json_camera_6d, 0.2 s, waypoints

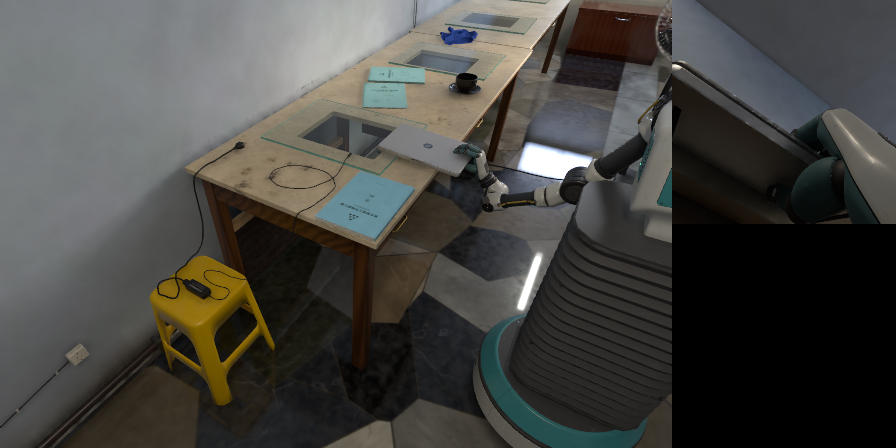R 457 -266 1521, -85 -43 30, 11 -71 -70, 11, tips 14 31 124, 22 56 125, 4 57 125, -12 57 122, -27 57 109. Base. Camera 1579, -2 -76 -65
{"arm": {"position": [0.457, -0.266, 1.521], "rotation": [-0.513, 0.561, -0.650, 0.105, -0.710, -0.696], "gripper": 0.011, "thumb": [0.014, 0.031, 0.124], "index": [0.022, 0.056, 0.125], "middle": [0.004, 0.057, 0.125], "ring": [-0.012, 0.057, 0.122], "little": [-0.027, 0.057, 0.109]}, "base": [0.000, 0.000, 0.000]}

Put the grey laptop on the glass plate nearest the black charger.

{"arm": {"position": [0.457, -0.264, 1.522], "rotation": [-0.513, 0.559, -0.652, 0.062, -0.733, -0.677], "gripper": 0.000, "thumb": [0.014, 0.030, 0.124], "index": [0.022, 0.055, 0.125], "middle": [0.004, 0.056, 0.125], "ring": [-0.012, 0.056, 0.122], "little": [-0.027, 0.056, 0.109]}, "base": [0.000, 0.000, 0.000]}
